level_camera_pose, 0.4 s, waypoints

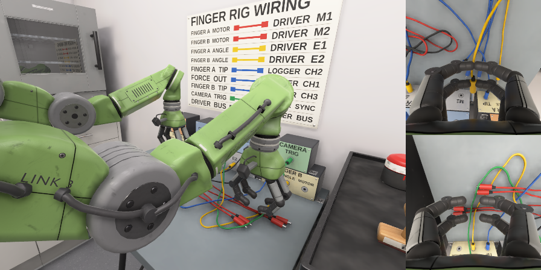R 132 310 402, 0 100 0, -76 0 65, 21, tips 19 -18 131, 18 18 131, -18 18 131, -18 -18 131. L -105 292 698, 0 100 1, -83 0 56, 0, tips 19 7 131, 18 -5 131, -18 -11 129, -18 11 129. Base. Camera 370, 0 32 95, 100 -1 0
R533578351500600500424500565021t500500500i500500500m500500500r500500500 L474573424500600501417500556000t500500500i500500500m500500500r500500500 B500500500

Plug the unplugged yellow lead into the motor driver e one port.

Ri500501500m500501500 L491574406500600500418500557000t500483486i500526478m500524483r500476482
